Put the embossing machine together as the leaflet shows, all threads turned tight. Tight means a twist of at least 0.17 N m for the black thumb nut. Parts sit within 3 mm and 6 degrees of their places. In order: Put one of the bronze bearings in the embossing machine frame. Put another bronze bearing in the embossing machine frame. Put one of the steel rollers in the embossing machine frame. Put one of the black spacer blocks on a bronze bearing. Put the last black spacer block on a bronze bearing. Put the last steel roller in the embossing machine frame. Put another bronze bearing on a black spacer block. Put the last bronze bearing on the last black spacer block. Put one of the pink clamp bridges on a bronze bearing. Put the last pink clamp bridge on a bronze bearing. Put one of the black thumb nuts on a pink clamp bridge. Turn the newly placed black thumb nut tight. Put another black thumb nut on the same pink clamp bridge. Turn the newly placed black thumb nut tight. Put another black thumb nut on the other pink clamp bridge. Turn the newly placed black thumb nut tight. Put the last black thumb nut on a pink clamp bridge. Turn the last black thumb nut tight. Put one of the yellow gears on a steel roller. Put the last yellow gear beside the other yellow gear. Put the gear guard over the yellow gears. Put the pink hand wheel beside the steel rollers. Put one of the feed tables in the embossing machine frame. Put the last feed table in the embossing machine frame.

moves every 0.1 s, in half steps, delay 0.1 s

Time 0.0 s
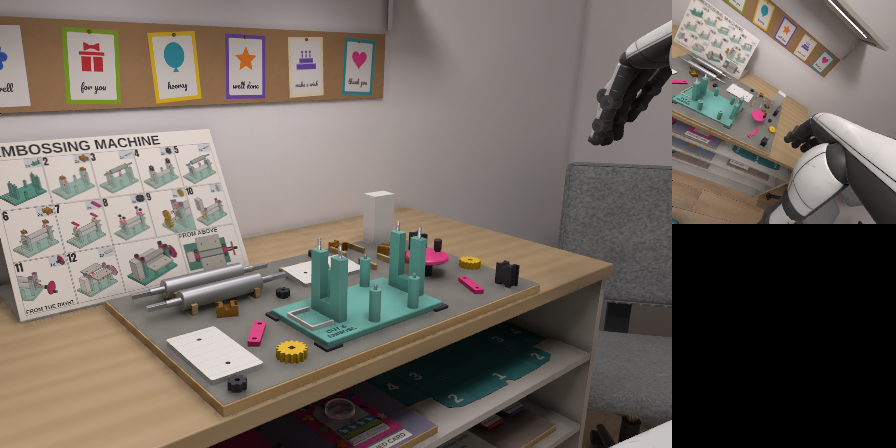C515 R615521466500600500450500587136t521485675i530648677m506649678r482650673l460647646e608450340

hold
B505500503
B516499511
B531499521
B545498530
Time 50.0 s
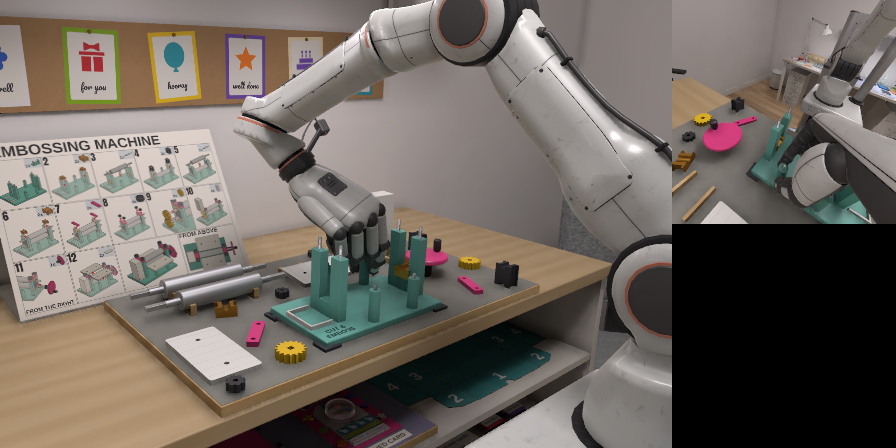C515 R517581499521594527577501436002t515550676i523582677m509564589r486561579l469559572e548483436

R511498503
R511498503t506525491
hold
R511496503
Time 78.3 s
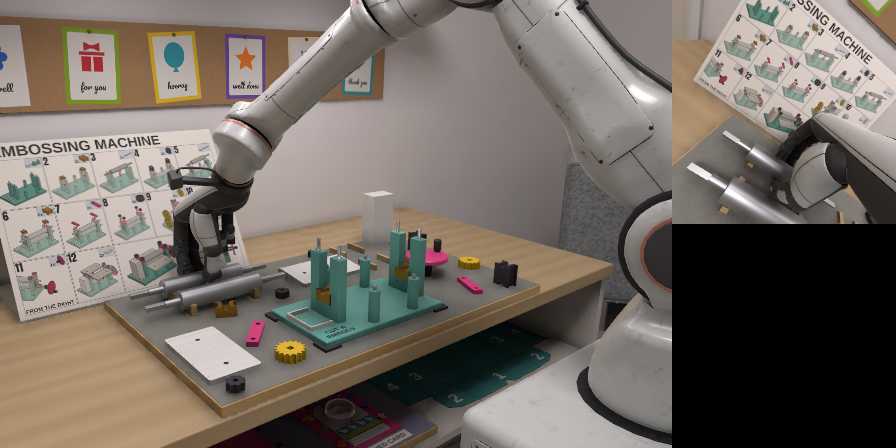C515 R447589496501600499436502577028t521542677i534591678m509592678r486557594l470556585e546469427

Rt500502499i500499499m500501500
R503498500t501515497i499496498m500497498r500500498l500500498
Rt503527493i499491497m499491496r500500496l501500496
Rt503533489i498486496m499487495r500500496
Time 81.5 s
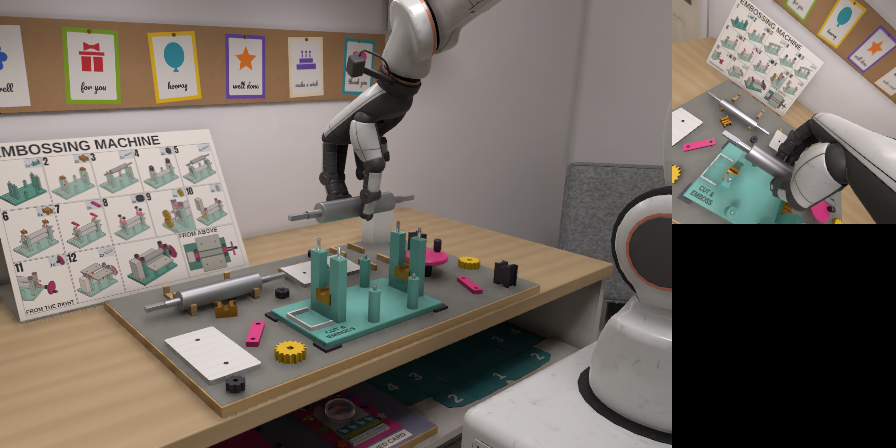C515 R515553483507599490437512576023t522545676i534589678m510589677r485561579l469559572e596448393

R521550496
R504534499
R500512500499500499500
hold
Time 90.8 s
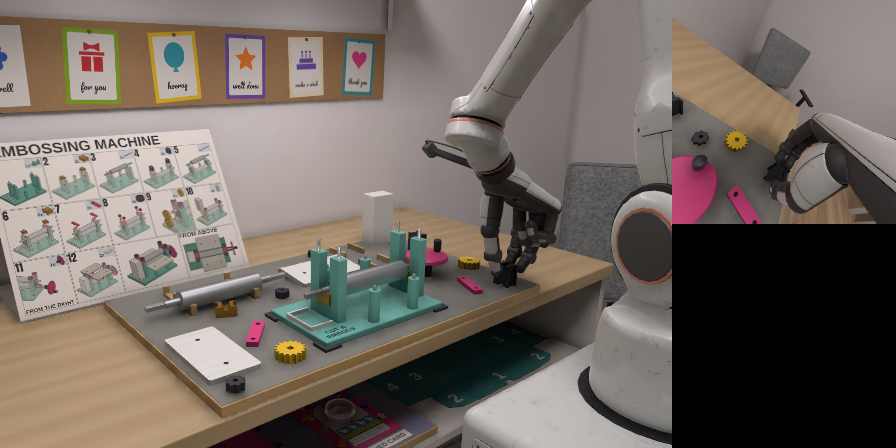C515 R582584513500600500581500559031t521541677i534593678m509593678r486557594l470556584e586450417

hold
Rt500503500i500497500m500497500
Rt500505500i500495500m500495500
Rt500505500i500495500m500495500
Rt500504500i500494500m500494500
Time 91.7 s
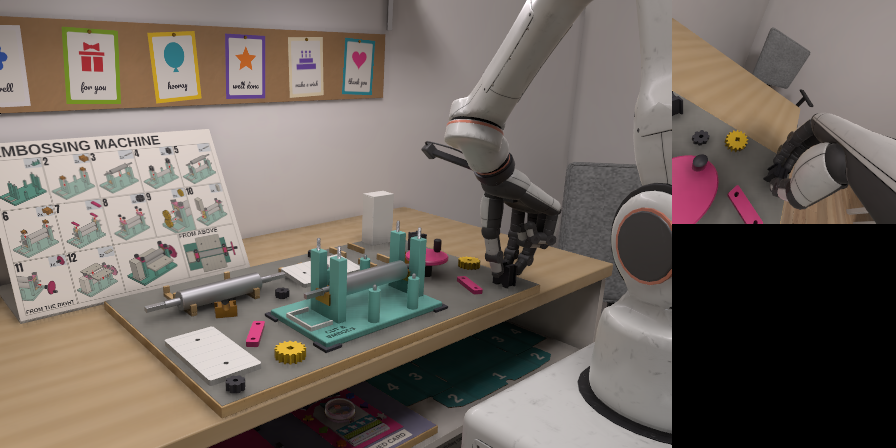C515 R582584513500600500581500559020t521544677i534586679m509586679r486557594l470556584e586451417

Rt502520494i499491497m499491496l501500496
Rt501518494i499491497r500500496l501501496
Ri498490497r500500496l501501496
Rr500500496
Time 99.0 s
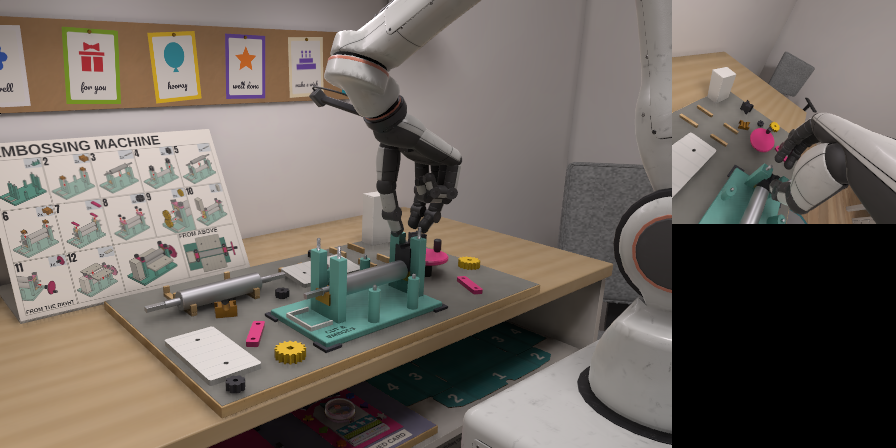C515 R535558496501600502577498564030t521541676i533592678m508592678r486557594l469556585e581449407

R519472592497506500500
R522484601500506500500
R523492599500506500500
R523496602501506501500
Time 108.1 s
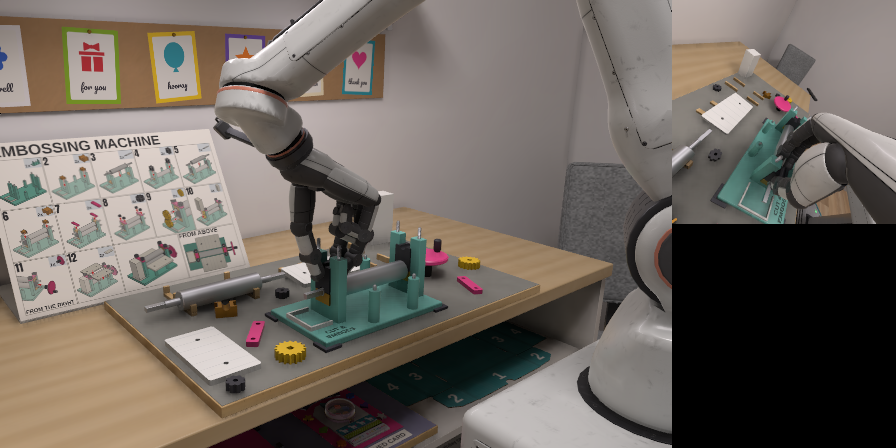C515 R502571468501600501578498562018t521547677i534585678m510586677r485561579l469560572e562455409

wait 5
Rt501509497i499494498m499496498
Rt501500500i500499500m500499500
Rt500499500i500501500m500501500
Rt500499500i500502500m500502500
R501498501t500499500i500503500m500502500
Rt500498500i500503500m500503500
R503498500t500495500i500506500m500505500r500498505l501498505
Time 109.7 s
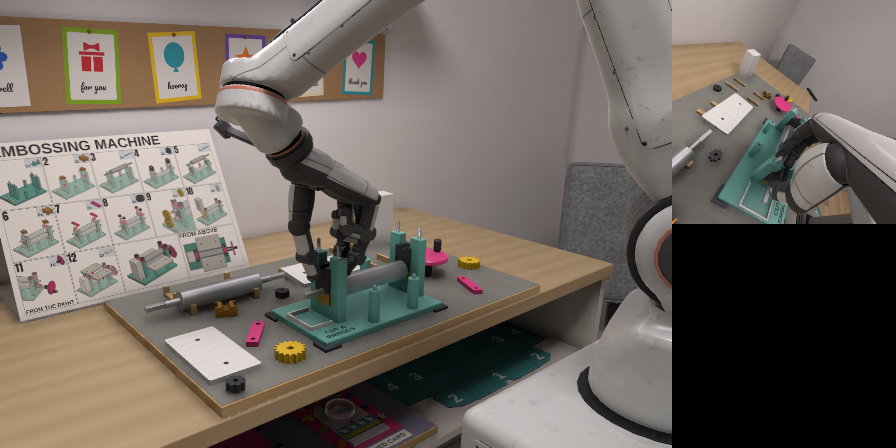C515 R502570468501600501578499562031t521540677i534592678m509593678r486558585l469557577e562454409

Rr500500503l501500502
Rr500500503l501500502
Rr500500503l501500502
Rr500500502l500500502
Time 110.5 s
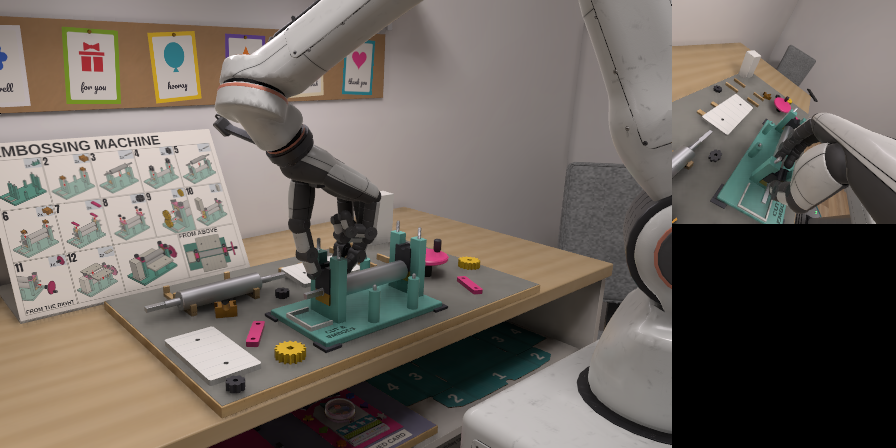C515 R502568468501600501577498563033t521539677i534593678m509594678r486557594l470556584e562454409

R499420501499464501500
R479422509499448501500
R444442523497444503500
R416464534496440501500
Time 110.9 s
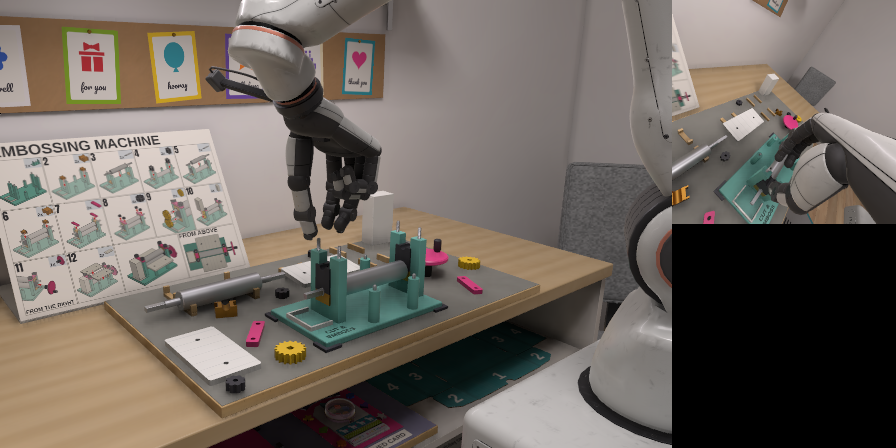C515 R498553470499600500555500583035t521538677i534594679m509595678r486557594l470556584e573450404

R406482538496440501500
R404496536497442503500
R404502536498442504500
R407514536498440504500
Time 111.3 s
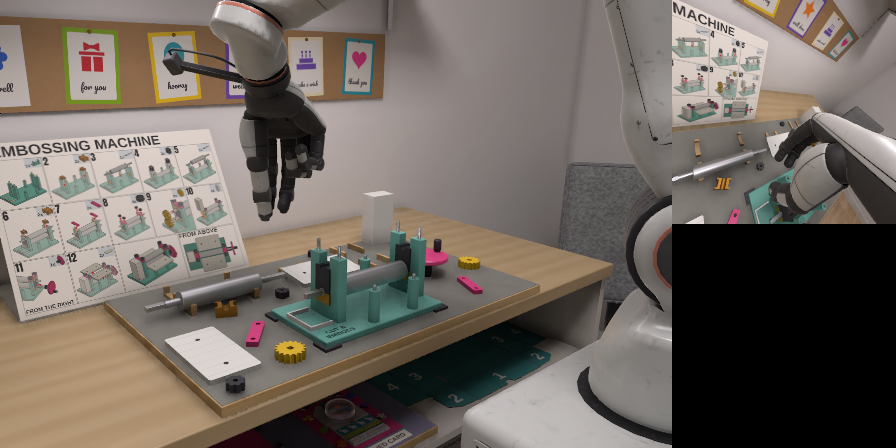C515 R477549478501600496513504599035t521538677i534594679m509595678r486557594l470556584e569452406

R412530535496440504500
R427552528496442504500
R453576520498442504500
R477586511498444504500
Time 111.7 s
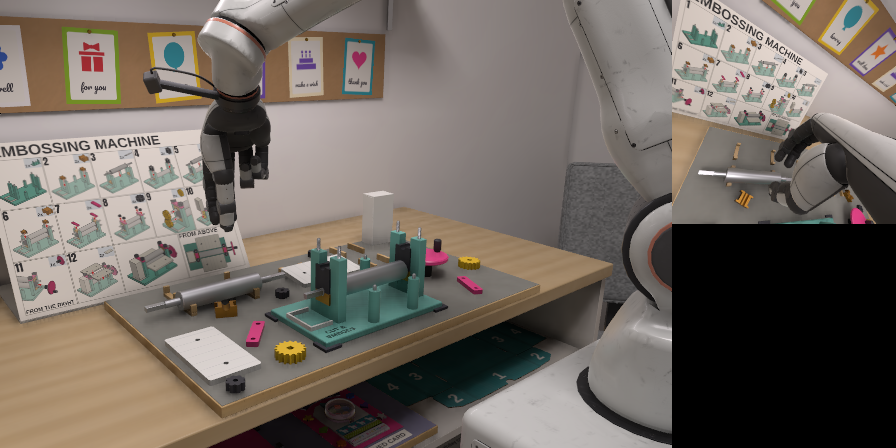C515 R459558484505600493467508594035t521538677i534594679m509595678r486557594l470556584e560456413

R493584504497450506500
R501570501498464504500
R506556500498480504500
R504538499498490504500
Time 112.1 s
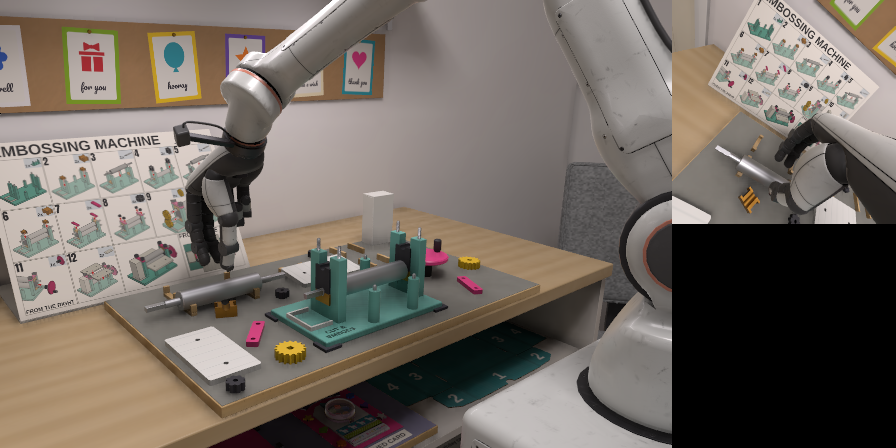C515 R457575485507600493438509578035t521538677i534594679m509595678r486557594l470556584e556459419

R504516499
hold
hold
hold
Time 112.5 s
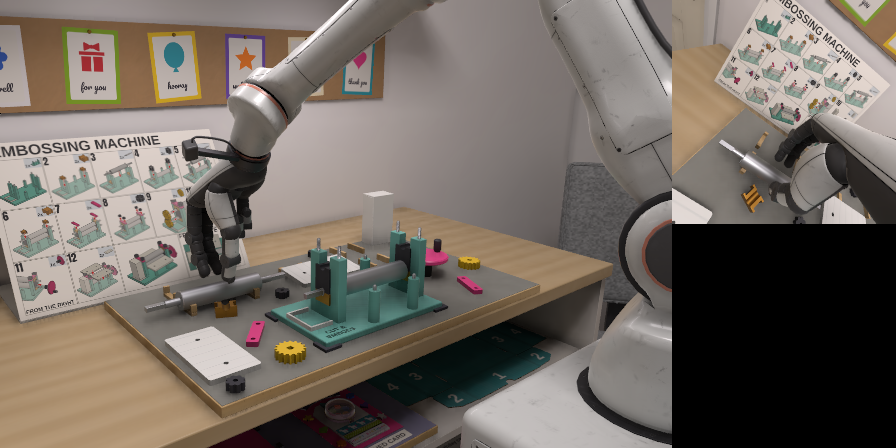C515 R457579485506600493436509576035t521538677i534594679m509595678r486557594l470556584e555460420

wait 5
Re501506499
Re504512496
Re509516495
Re510520493
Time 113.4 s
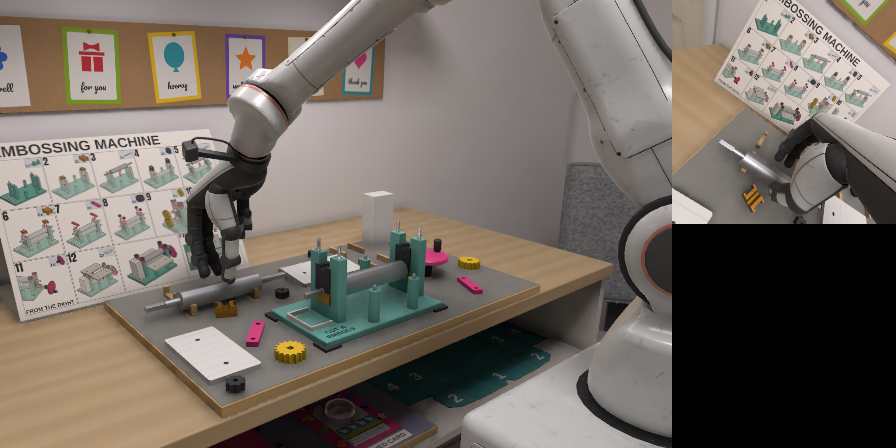C515 R457579485505600493436509576035t521538677i534594679m509595678r486557594l470556584e556461420

Re510524493
R503494500e511528492
Re511532492
Re511534492
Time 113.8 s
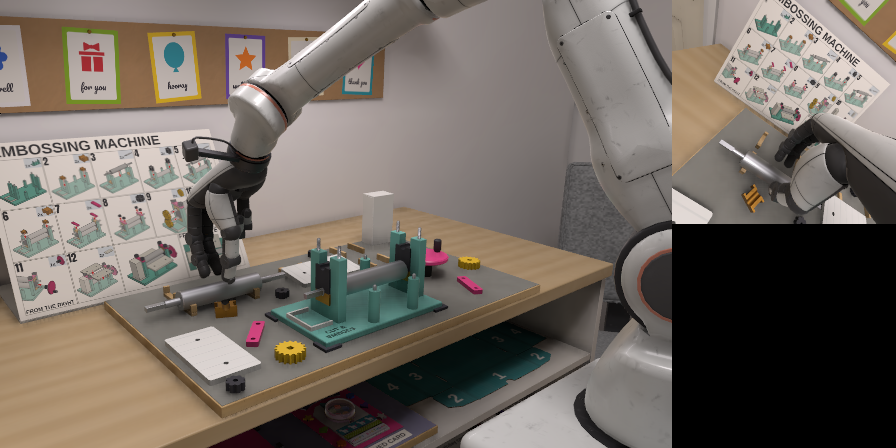C515 R457579485505600493436509576035t521538677i534594679m509595678r486557594l470556584e558466418

Re510534493
Re510534493
Re509532495
R503498497e509530495
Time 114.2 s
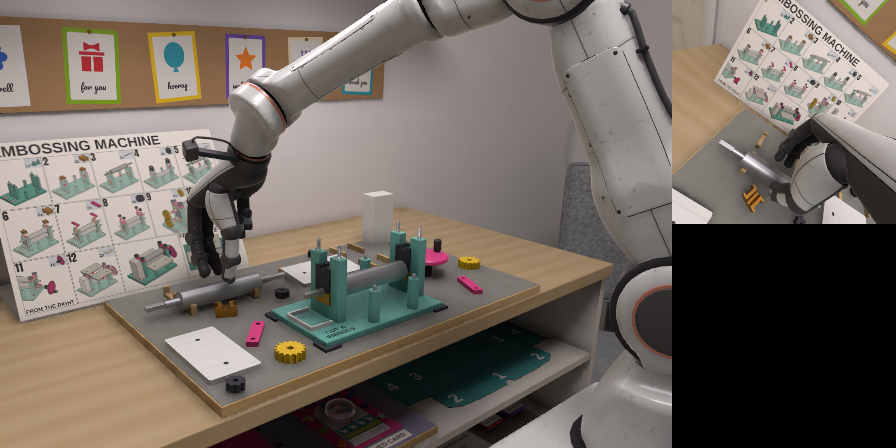C515 R457579485505600493436509576035t521538677i534594679m509595678r486557594l470556584e561474416

Re506526494
Re503520497
R503498500e501516499
R503500500e500510500
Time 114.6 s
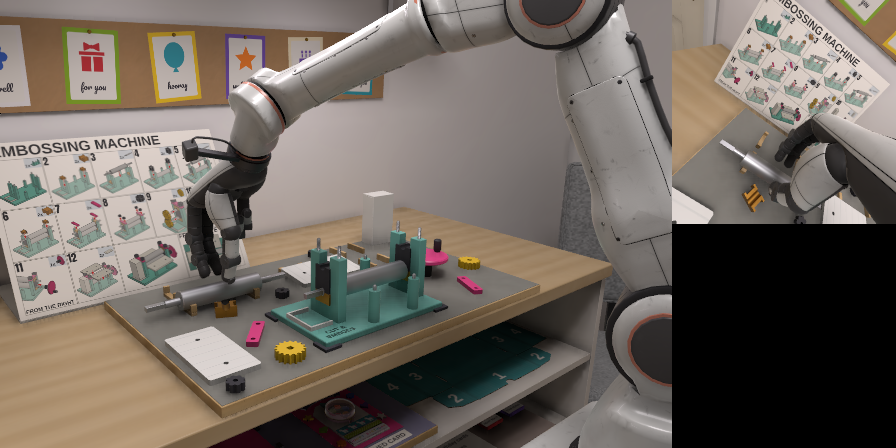C515 R457579485505600493436509576035t521538677i534594679m509595678r486557594l470556584e563479415

hold
hold
hold
R503496500
R504488499501500501500
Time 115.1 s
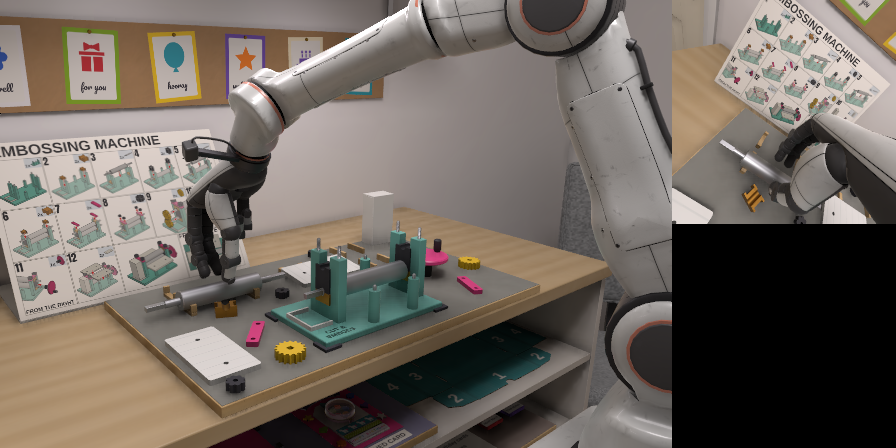C515 R457579485506600493436509576035t521538677i534594679m509595678r486557594l470556584e563480415

R506480500507500504500
R507482499513500510500
R509492497517500514500
R510498499517500514500
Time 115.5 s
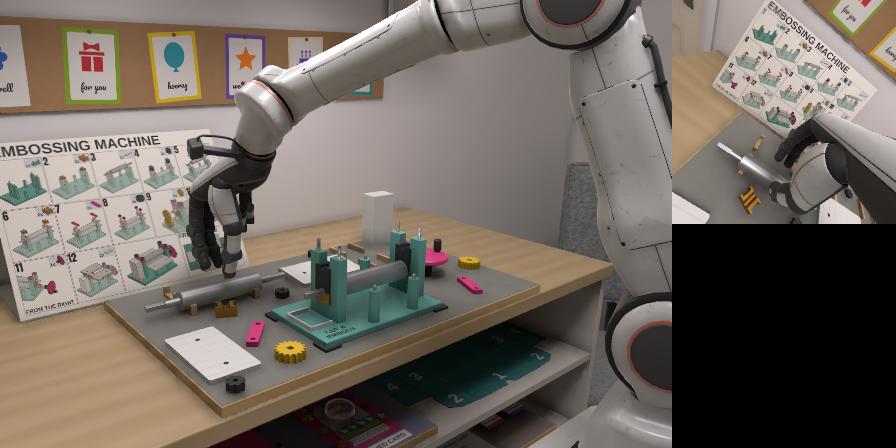C515 R458576485500600500436500576035t521538677i534594679m509595678r486557594l470556584e566479413

R507502499514500512500
R506510500510500507500
R504518499
R504514499501500501500
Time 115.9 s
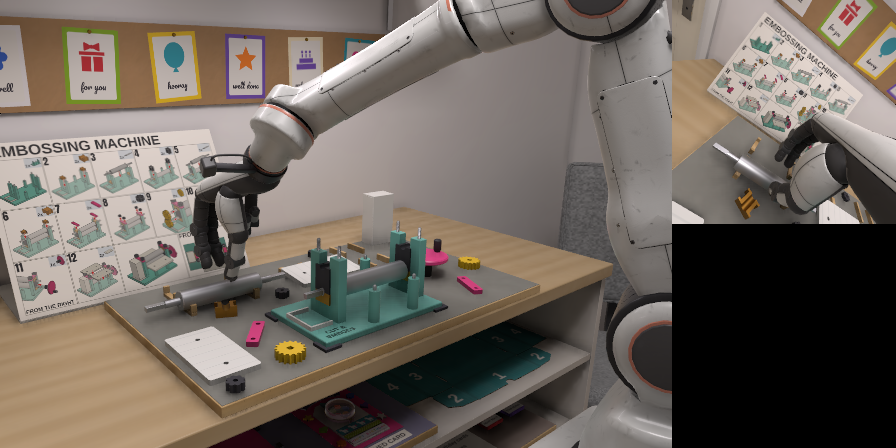C515 R458577486493599509436489576035t521538677i534594679m509595678r486557594l470556584e571477410

hold
hold
hold
R500518503494500494500
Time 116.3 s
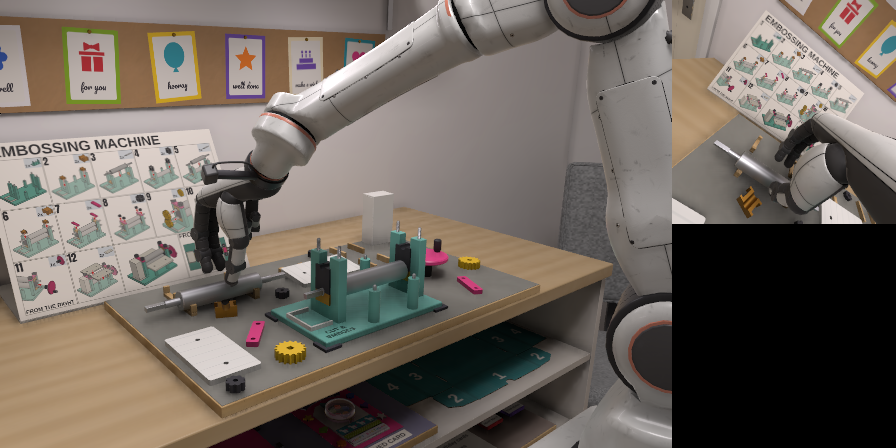C515 R458579485492599509436488576035t521538677i534594679m509595678r486557594l470556584e570477410

R500538503489500491500
R501546504
R503536503499500499500
R503518500
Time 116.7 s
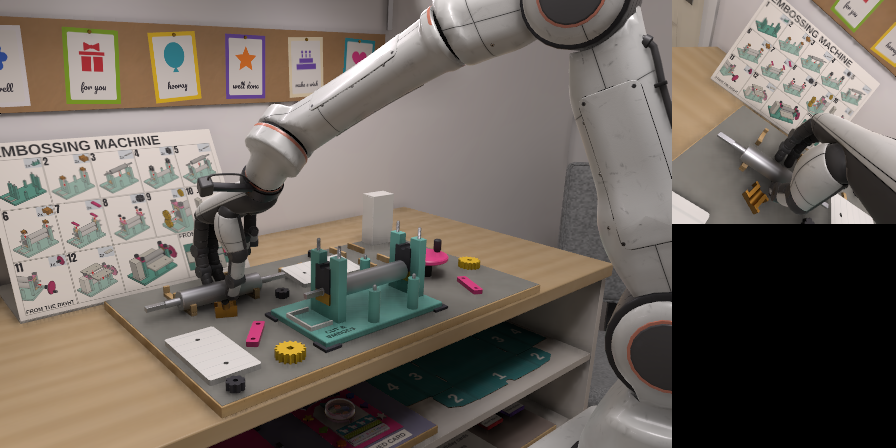C515 R458587486497600504435495576035t521538677i534594679m509595678r486557594l470556584e566479413

hold
hold
Rt500504500i500495500m500497500
Rt500506500i500493500m500495500
Rt500506500i500493500
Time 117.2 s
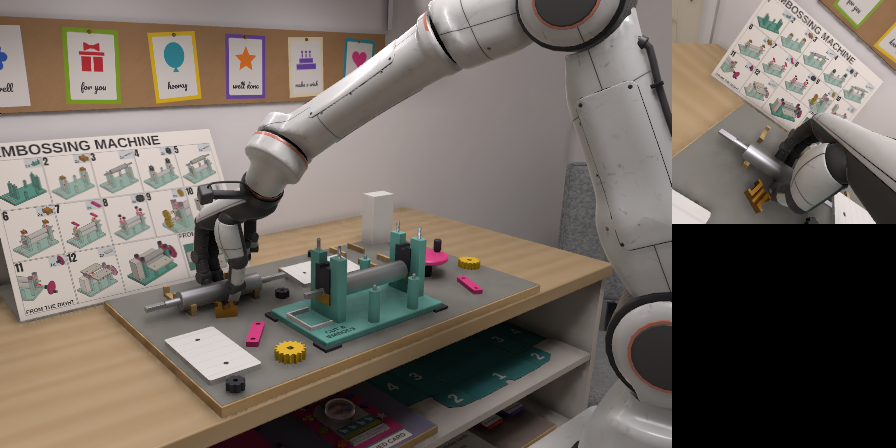C515 R458588486497600504435495576034t521539677i534594679m509594678r486557594l470556584e565479413

Rt500500499i500493499m500495500
Rt500500499i499498499m500495500
Rt501507498i499495498m499498499
Rt502521495i498490497m499494497r500501497l500500497
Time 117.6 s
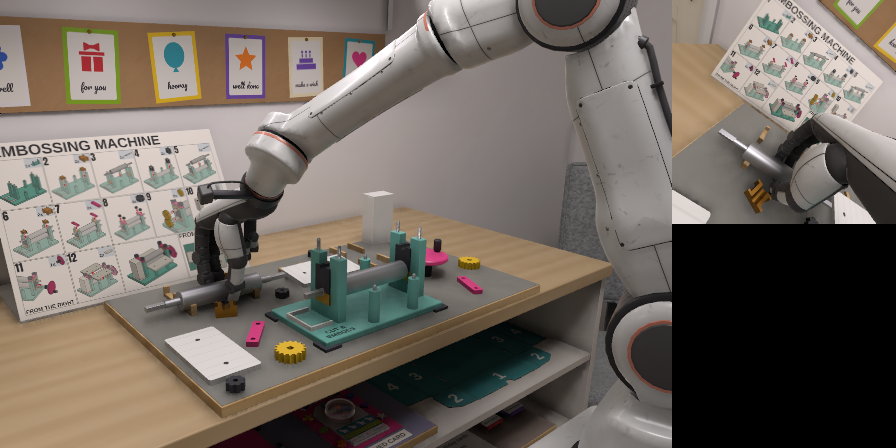C515 R458588486497600504435495576028t521540677i534588679m509589678r486557594l470556584e565479413

Rt503531491i498485496m499490495r500500496l501500496
Rt503534489i497483495m499487494r500500496l501501496
Rt503532489r500500496l501501496
Ri497483494r500500496l501501496
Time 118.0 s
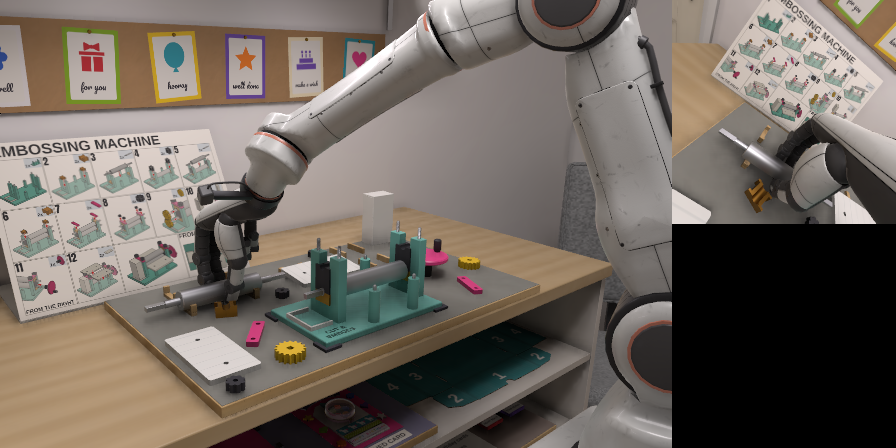C515 R458589486497600504436495576024t521543677i534587679m509588677r486557590l470556581e565479413

R503496500r500501496
Rr500501496l500501497
hold
Rr500501496l500501497
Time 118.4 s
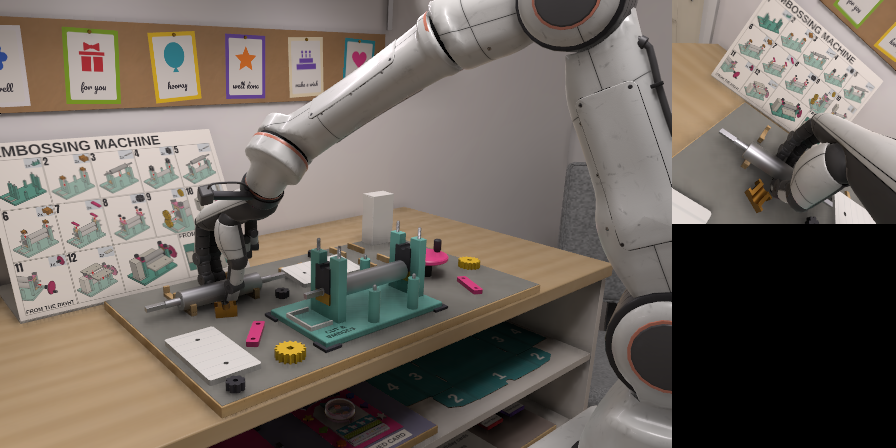C515 R458589486497600504436495576023t521543676i534587678m508588677r486558585l470557577e565479413

R503494500
Rr500501497l500501497
hold
Rr499502498l500501499
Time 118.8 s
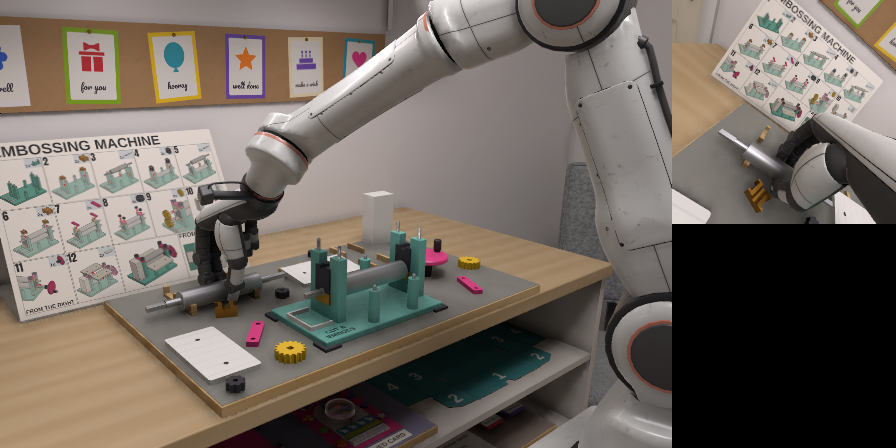C515 R458589486497600504435495576023t521543676i534587678m508588677r486559581l469559573e565479413

hold
hold
R503468500
R503440500
R500410500497500500500
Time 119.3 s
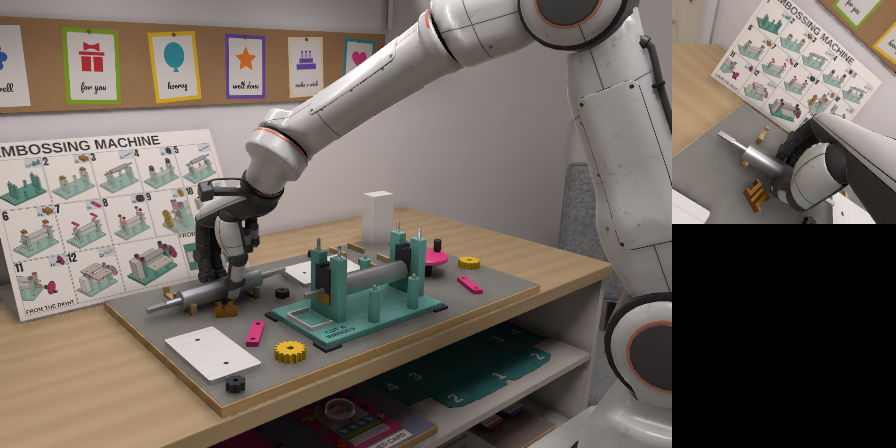C515 R459586486497600504435495576023t520543676i534587678m508588677r486560580l469559572e566479413

R500390500494500497500
R504384502494500494500
R514388500494500494500
R541404499494500497500
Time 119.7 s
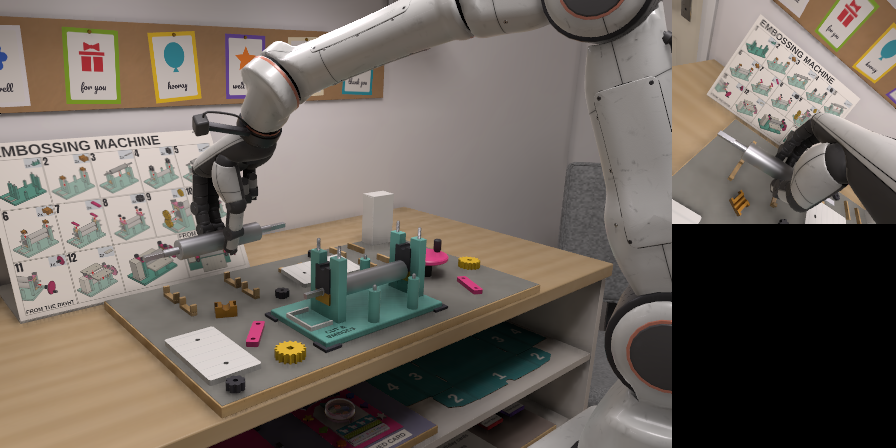C515 R459564486500600501436499577023t520543676i534587678m508588677r486560580l469559572e570477410

R568420499494500497500
R588442496493500496500
R599460496493500496500
R605478496494500494500
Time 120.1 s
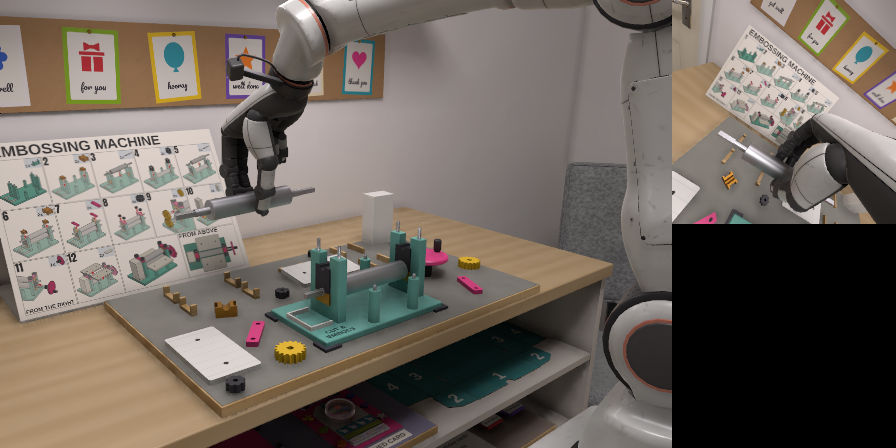C515 R474550485503600497436504577023t520543676i534587678m508588677r486560580l469559572e580474405

R603486498494500494500
R605492496494500494500
R605496496494500494500
R606502495493502493500
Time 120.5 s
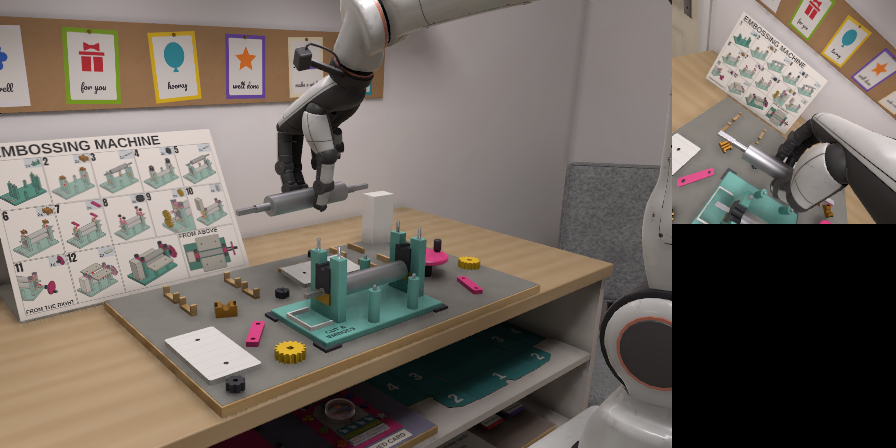C515 R497548485505600494436508576023t520543676i534587678m508588677r486560580l469559572e593473396

R601508495493502493500
R582528496494500494500
R562546498494500494500
R534552501494500494500
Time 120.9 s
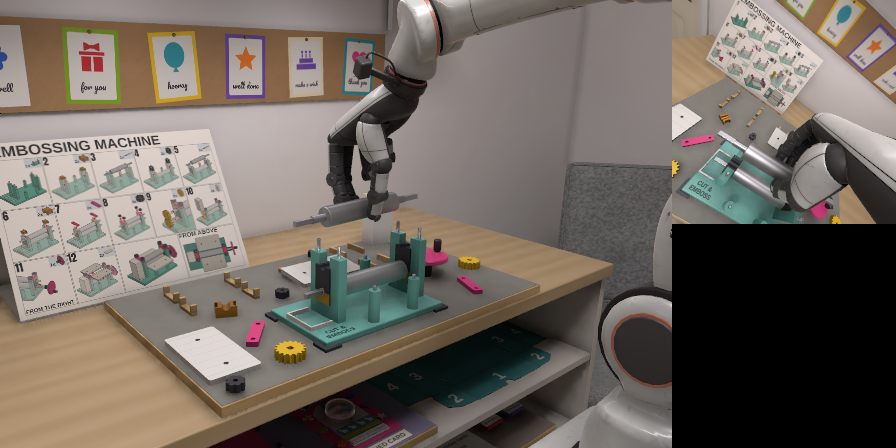C515 R517554483508599490436513576023t520543676i534587678m508588677r486560580l469559572e600473387

R510544502
R501524499
R501502499
hold
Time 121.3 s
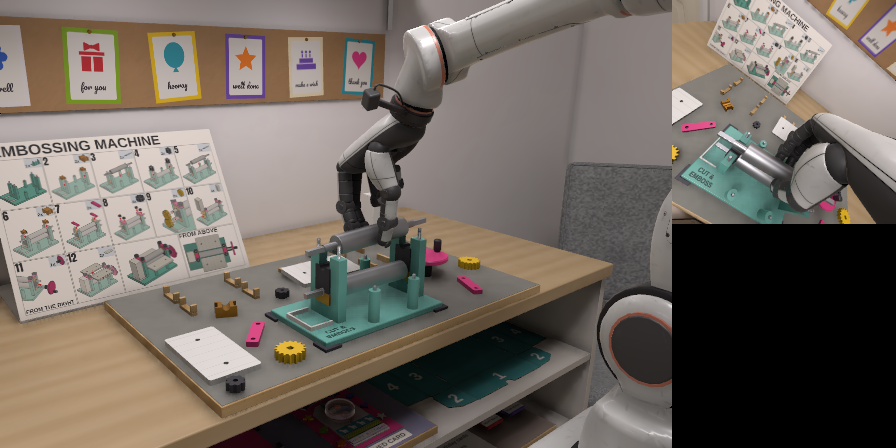C515 R519562483510599488437516576023t520543676i534587678m508588677r486560580l469559572e599473388

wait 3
R500494500
R499496499
hold
hold
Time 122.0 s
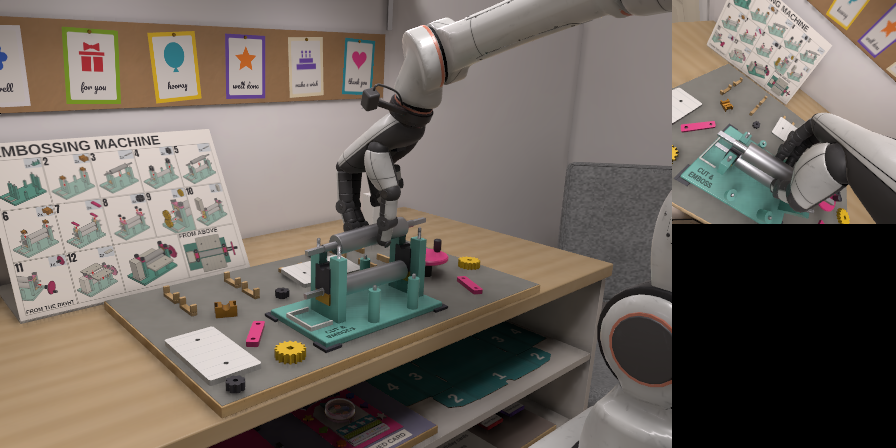C515 R519563483511599488437516576023t520543676i534587678m508588677r486560580l469559572e599473388

hold
R501494501494500497500
R500494503487500493500
R498496504482500490500
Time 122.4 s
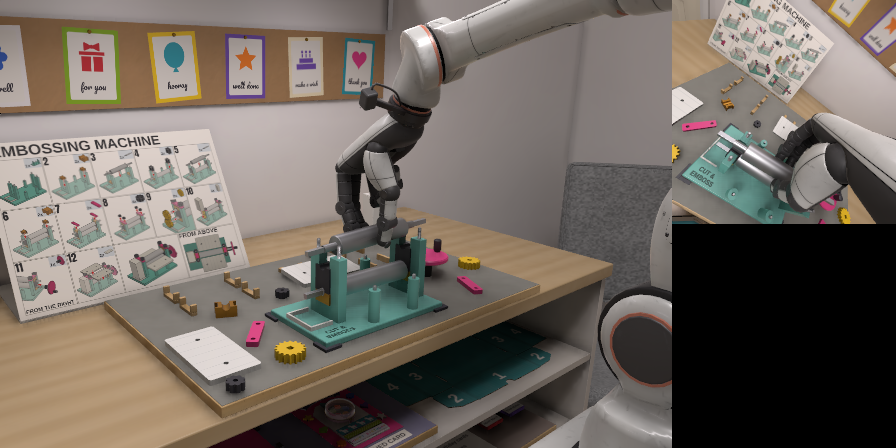C515 R519563483512598485437519575023t520543676i534587678m508588677r486560580l469559572e598473389

R497496503482500490500
R497496503483500491500
R500498503487500493500
R501512501
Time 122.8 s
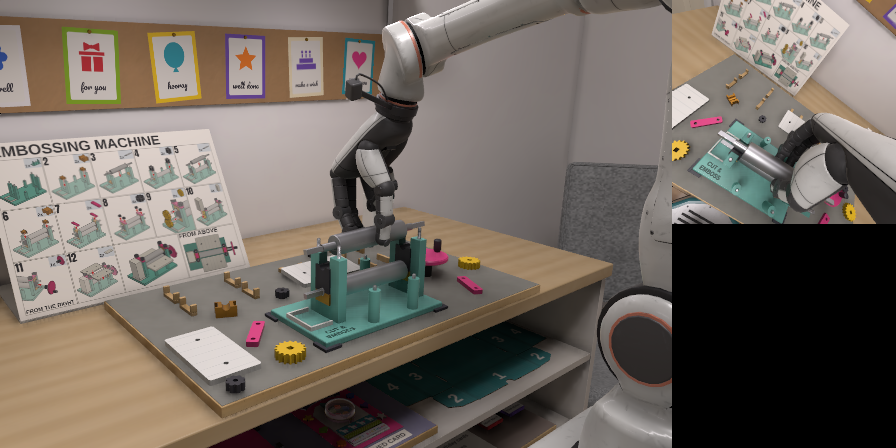C515 R519563483520594473439533572023t520544676i534588679m508589677r486560580l469559572e592473397

R500524500t503530490i497481494r500501499
R501526499
R501518499
R501506499
